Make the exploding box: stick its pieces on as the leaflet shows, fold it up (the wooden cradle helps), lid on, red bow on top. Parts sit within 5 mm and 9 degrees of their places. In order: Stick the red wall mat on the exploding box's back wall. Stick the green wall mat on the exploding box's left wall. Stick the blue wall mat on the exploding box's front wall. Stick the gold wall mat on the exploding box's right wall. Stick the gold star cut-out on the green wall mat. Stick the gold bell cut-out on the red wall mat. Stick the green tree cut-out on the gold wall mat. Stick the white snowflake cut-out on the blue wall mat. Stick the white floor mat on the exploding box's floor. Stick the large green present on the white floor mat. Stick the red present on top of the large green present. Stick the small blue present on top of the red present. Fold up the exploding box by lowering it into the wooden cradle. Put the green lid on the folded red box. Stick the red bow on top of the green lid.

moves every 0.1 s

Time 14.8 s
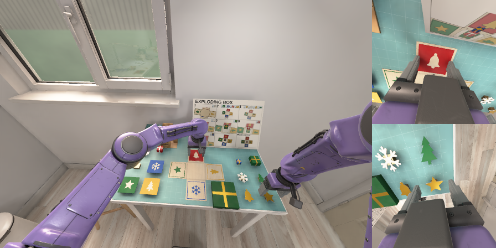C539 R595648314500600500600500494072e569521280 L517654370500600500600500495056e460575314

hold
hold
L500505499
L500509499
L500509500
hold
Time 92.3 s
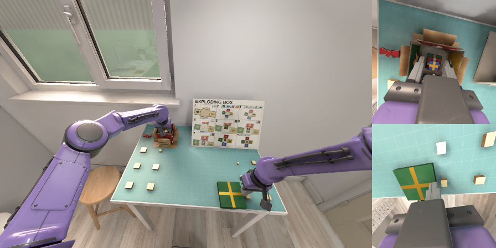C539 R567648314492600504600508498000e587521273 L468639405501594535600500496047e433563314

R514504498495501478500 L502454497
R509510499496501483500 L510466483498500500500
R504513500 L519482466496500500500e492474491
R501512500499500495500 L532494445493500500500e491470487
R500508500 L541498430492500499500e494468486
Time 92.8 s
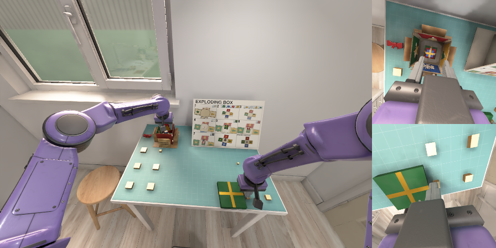C539 R571651314513599499599487497000e568521280 L472627400501594533600500496047e431553310

R497504500 L547499421491500499500e500466485
R493501500 L548501417491499499519e505468485
R488500500 L547502416491499499500e510471486
R485500501 L548502416491500499500e514474486
R484501501500500504500 L548501416490500499500e518477487
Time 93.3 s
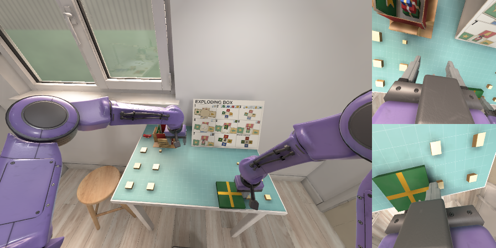C539 R568653314514599499599486497000e564522281 L490627369502597522600498497066e432540305

R486501501501500508500 L549501415490500499500e522480488
R490502500502500514500 L549503415490500500500e525483490
R495503500504500518500 L548509417491500500500
R500502500505499521500 L545523422492500500500
R504502500505499522500 L541538429
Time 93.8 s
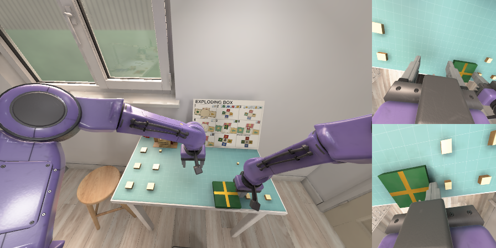C539 R564654315496600503600504497000e579523280 L512630333503599510600497497066e443533300

R504501499505499521500 L534549441e545508501
R504501499504499519500 L527550454e542513502
R502500500503499513500 L517541471499500499500
L508529485
L502515495
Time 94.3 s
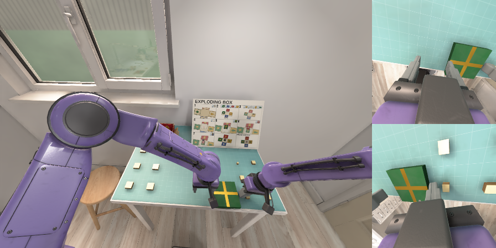C539 R565654314474596507596527499000e603530273 L521646316503600507600497497066e458536301

R499500500
hold
hold
hold
L500500500
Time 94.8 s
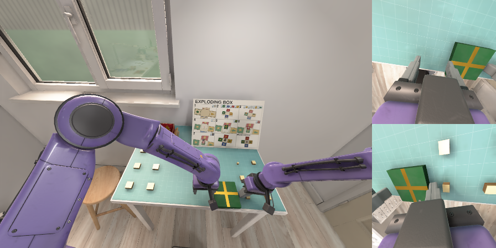C539 R565654314473596507596527500000e604530273 L522648316504600507600497497066e459537301

hold
R500500499
hold
hold
hold
R500501500 L500512500
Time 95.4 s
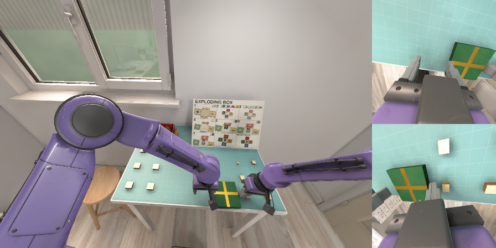C539 R565654314473596507596527500000e604530273 L522649316504600507600497497066e459537301

R499503500 L500521501
R496503500 L500522501
R492503500 L500514501500500500514
R492501500
R494500500
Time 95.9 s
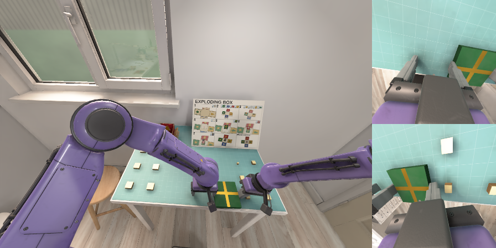C539 R564655314473596507596527500000e602530274 L522655316503600507600497497080e462540302

hold
L501499500500500500514
hold
R497500500500500501500 L504500499
hold
hold
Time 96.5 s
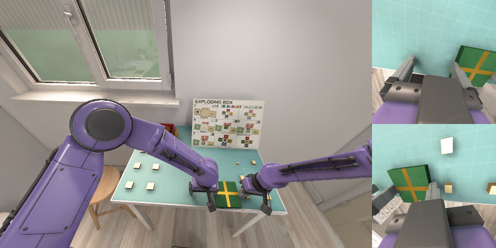C539 R564655314474596507596526499000e602530275 L521655316503600507600498497092e462540302

R495485501 L502485501
R492471504 L499471503e482488497
R485456509 L493456508e469481496
R477451513 L484450512e460480495
R466454522 L473454521e453483496
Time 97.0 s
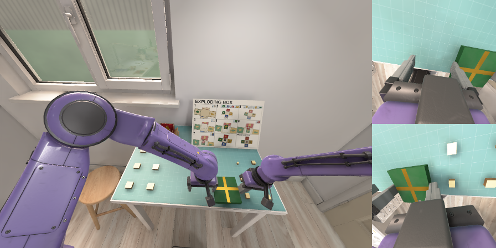C539 R561644316474596507597526499000e600524268 L518644318502600507600498497092e454535301

R456463530 L463462529
R448472536 L455473535
R444480539 L451480539
R442483540501500502500 L449484539e449504499
R441485540 L448485539e450507498
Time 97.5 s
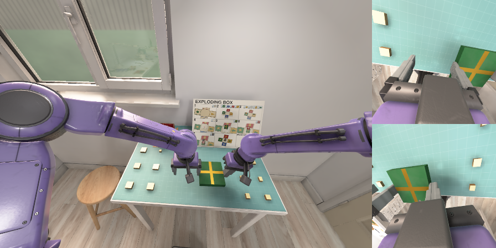C539 R543633329475596507597526499000e589522274 L501632331503600507600497497092e435532299

R441485540 L448485539e452509497
R441485540 L448486539e457510495
R441485540 L448486539e460511494
R441485540 L448486539
R440486540 L448486539
